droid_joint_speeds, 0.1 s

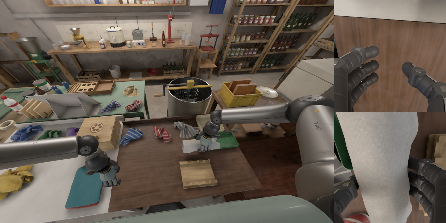R joints 85 48 -123 103 -51 -16 -39, 475 -284 92, 9 -1 -100, -100 -1 -9, 64, tips 0 -52 145, 23 29 147, 0 30 147, -23 30 147. L joints 77 57 -115 126 -64 -26 -25, 333 256 118, 0 0 -100, 100 0 0, 33, tips 0 26 145, 23 -25 147, 0 -25 147, -23 -25 147. Torso joints 890. Base. Camera 135 -9 817, 68 -8 -73, -11 -99 0

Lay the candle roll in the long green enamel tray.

[0.02, 0.17, -0.02, -0.11, 0.08, 0.08, -0.27, 0.61, 0.000, 0.000, 0.000, 0.000, 0.000, 0.000, 0.000, 0.000, 0.000, 0.000, 0.000, 0.000, 0.00, 0.00, 0.00, 0.00, 0.00, 0.00, 0.00, 0.74, 0.000, 0.000, 0.000, 0.000, 0.000, 0.000, 0.000, 0.000, 0.000, 0.000, 0.000, 0.000, 0.000, 0.000, 0.000, 0.00]
